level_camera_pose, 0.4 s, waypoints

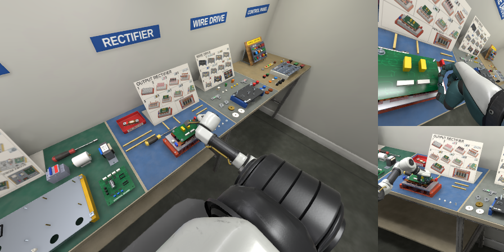R 66 618 537, -1 100 9, -10 -9 99, 0, tips 16 36 106, 24 54 107, 6 45 63, -10 42 56, -22 42 51. Base. Head -40 48. Camera 699, 0 74 67, 100 0 0
R516654384499600509490491599000t500500500i500500500m500500500r500500500l500500500 B500500500 E500500

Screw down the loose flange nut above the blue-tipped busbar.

R516654383506600507563491577000t504510494i496491494m500499501l501499501
